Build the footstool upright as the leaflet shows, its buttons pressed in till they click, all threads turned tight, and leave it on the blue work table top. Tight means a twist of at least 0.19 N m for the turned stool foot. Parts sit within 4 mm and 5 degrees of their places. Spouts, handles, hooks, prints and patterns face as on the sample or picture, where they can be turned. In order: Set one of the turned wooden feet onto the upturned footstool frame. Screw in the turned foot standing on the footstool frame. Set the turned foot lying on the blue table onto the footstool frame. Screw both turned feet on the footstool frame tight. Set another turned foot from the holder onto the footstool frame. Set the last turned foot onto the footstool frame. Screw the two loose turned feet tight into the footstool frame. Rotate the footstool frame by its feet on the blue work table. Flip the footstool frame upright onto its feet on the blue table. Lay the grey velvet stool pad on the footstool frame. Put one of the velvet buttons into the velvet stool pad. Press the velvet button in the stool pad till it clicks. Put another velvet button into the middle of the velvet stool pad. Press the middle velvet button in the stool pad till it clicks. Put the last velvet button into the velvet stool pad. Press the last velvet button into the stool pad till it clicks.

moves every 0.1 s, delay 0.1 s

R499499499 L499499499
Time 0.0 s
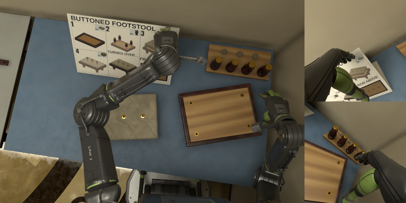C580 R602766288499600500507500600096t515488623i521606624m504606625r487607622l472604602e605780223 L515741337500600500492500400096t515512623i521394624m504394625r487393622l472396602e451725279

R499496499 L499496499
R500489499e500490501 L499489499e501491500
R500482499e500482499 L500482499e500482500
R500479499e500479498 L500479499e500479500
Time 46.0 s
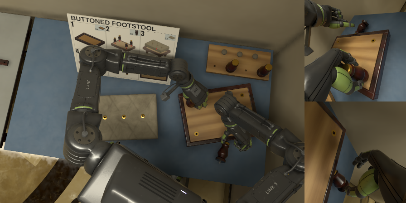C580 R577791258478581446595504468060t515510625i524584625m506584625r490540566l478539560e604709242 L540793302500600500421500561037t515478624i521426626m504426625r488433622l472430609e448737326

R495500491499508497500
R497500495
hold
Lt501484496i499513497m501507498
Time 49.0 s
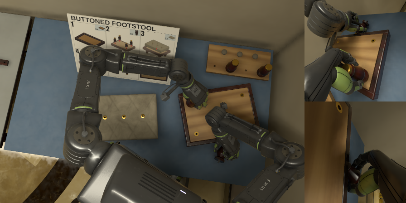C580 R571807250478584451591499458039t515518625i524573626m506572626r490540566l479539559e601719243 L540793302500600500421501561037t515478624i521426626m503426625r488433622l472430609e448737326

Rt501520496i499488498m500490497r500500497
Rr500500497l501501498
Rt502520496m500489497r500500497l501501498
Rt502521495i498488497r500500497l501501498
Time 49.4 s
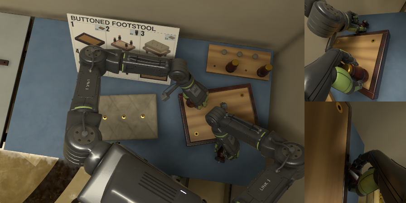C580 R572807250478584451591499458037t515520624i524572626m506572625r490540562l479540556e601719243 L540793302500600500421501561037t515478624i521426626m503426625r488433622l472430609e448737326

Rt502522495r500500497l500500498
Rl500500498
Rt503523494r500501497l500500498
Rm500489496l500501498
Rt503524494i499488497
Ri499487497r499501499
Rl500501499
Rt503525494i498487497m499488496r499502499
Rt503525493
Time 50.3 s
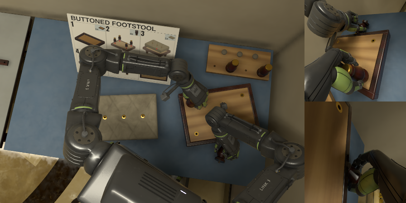C580 R571807250478584451591499458036t515520624i525572626m506571625r490541556l479541551e601719243 L540793302500600500421501561037t515478624i521426626m503426625r488433622l472430609e448737326

Rt503526493
R499493498i498486497m500488496
R498484497501500500500
R499473498e507480497
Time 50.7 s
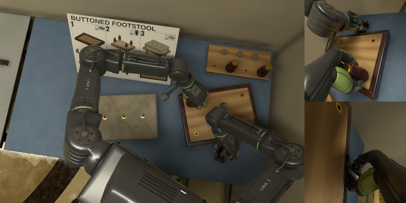C580 R571806250478584451591499458036t515520624i524572626m505571625r490543556l478542551e601719242 L540793302500600500421501561037t515478624i521426626m503426625r488433622l472430609e448737326

R500466502502500500500
R504467513506497500500
R507475526512494500500
R509484534516492499500
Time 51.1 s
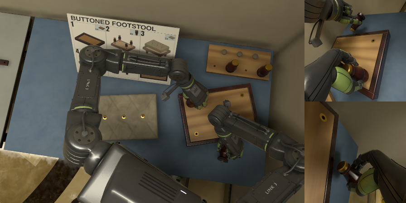C580 R572794253479587455591502459035t516521624i524571626m506571625r490543556l478542551e604710241 L540793302500600500421501561037t515478624i521426626m503426626r488433622l472430609e448737326

R510491536517492499500
R510495535517491499500
R510496535517491499500e501490499
R510497535517492499500e503490498
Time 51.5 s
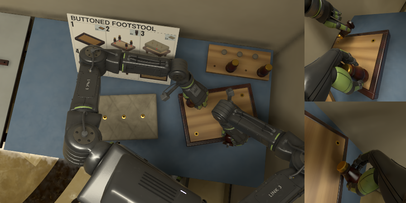C580 R577790269484595475596509472035t516521624i524571626m506571625r490543556l478542551e606704240 L540793302500600500421501561037t515478624i521426626m503426626r488433622l472430609e448737326

R510497535518492499500e503495497
R511497535518491499500e504498495
R510497534518491499500e504499495
R510497534518492499500e504500495
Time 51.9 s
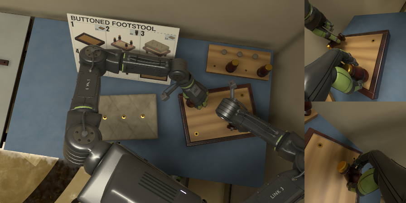C580 R581789285486599498598513488035t516521624i524571626m506571625r490543556l478542551e606701239 L540793302500600500421501561037t515478624i521426626m503426626r488433622l472430609e448737326

R510497534517492499500e504505494 Le501500501
R508498529514493499500e505512492 Le500500501
R506499521511495500500e504512493
R504498512507497500500e503505495
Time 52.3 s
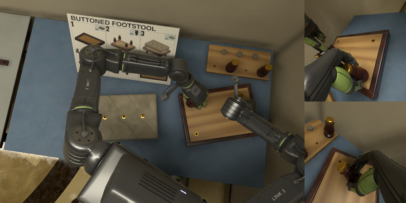C580 R585788300487597520599513502035t516521624i524571626m506571625r490543556l478542551e608703236 L540793302501600500421501561037t515478624i521426626m503426626r488433622l472430609e448737326

Re501503498
hold
R499499499
hold
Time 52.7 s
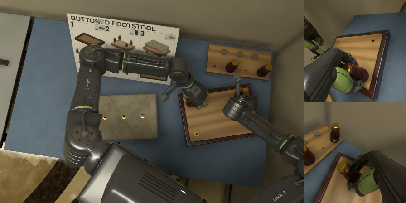C580 R586787304486596525599513506035t516521624i524571626m506571625r490543556l478542551e609705235 L540793302500600500421500561037t515478624i521426626m503426626r488433622l472430609e448736326

hold
Re501504498
Re503518492
R499499499e504530487
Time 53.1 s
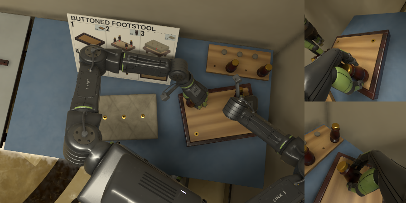C580 R586787304486596525599513506035t516521624i524571626m506571625r490543556l478542551e609705234 L540793302500600500421501561037t515478624i521426626m503426626r488433622l472430609e448736326

R499500499e502536486
R498499500501499500500e500537485
Re497536486
Re494535488
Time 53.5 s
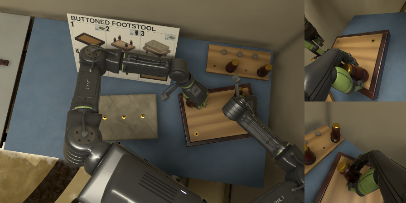C580 R586787304486596525599513506035t516521624i524571626m506571625r490543556l478542551e610719229 L540793302500600500421500561037t515478624i521426626m503426626r488433622l472430609e448737326

R499499500e491535490
Rt501526493i498486496e489535490
R498499500e487533491
Re485532493
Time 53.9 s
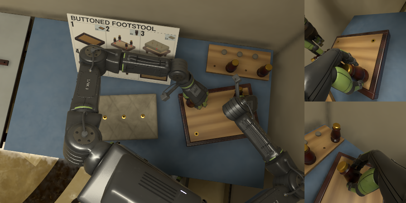C580 R586788303486596525599513506035t515521624i524571626m506571625r490543556l478542551e607734223 L540793302500600500421501561037t515478624i521426626m503426626r488433622l472430609e448736326

R498498500e483532494
Re480532494
R498498501e477531495
Re475529496
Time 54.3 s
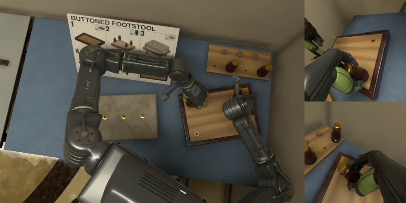C580 R586787303485596525599514506035t514521624i524571625m506571625r490543556l478542551e600748220 L540793302500600500421501561037t515478624i521426626m503426626r488433622l472430609e448737326

Re473529497
R499499500e471527498
Re477520499 Li498515497m501509497
hold
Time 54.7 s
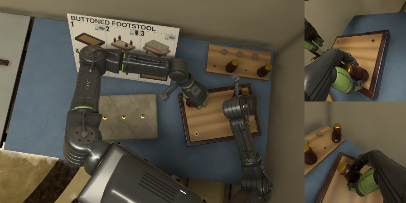C580 R586788303485596525599514506035t514521624i524571625m506571625r490543556l478542551e588760218 L540793302500600500421501561037t515478624i521426626m503426626r488433622l472430609e448737326

hold
Rt504526493
hold
R500498499501500499500
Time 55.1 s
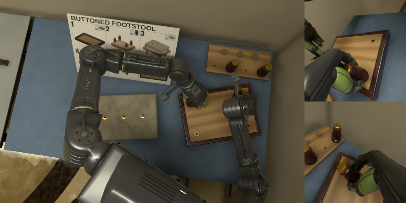C580 R586788303486596525599513506035t515521624i524571625m506571625r490543556l478542551e586762218 L540793302500600500421501561037t515478624i520426626m504426625r488433622l472430609e448737326

R501497495504500499500
R503496490507500499500
R506495485511500499500
R507494481515500500500
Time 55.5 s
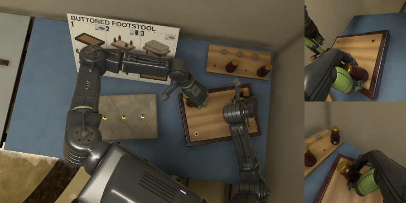C580 R588787301487594532599512506035t515521624i524571625m506571625r490543556l478542551e587763214 L540793302500600500421501561037t515478624i520426626m504426625r488433622l472430609e448737326

R508494479517501499500
R508493479518501499500
R508493479518501499500
R508493479518501499500
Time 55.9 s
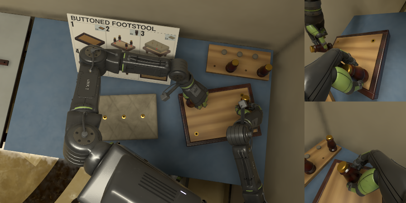C580 R592784293489583555599508508035t515521624i524571625m506571625r490543556l478542551e589765196 L540793302500600500421500561037t515478624i520426626m504426625r488433622l472430609e448737326

R508494479518501499500
R508494480518500499500
R508494480518500499500
R508494480518501499500
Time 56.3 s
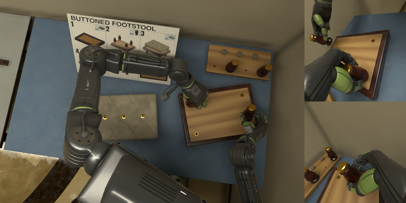C580 R596781285491566575600505508035t515521624i524571625m506571625r490543556l478542551e589762175 L540793302500600500421500561037t515478624i520426626m504426625r488433622l472430609e448737326

R508494481517501499500
R507494482517501498500e486492468
R506495485514501499500e485496476
R504496489510501499500e486499483
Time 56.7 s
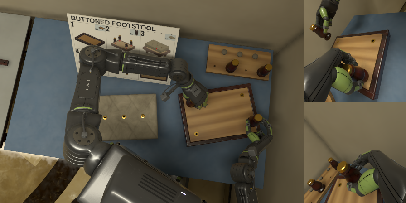C580 R600778278493546589600500508035t515521624i524571625m506571625r490543556l478542551e584758159 L540793302500600500421500561037t515478624i520426626m504426625r488433622l472430609e448737326

R502497494506500500500e491501491
R500499498502500500500e496501497
R499499500
hold
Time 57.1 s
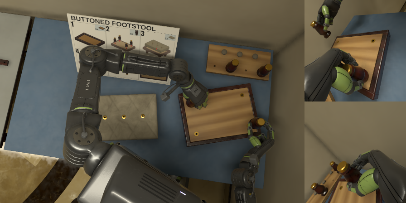C580 R601778276493539592600500507035t515521624i524571625m506571625r490543556l478542551e580758154 L540793302500600500421500561037t515478624i520426626m504427625r488433622l472430609e449737326

R499499500 Lt501480495i500514497
R500505499500500502500 Lt501479495
R501512499500500504500
R501515499499500505500
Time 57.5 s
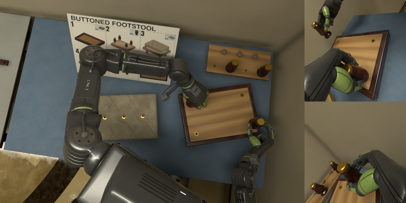C580 R601779276493539592600502507035t515521624i524571625m506571625r490543556l478542551e580758154 L540793302500600500421500561037t515478624i521426626m504427625r488433622l472430609e449737326

R501516499499500505500
R500514499
R499512499500500501500
R499510500e498502501
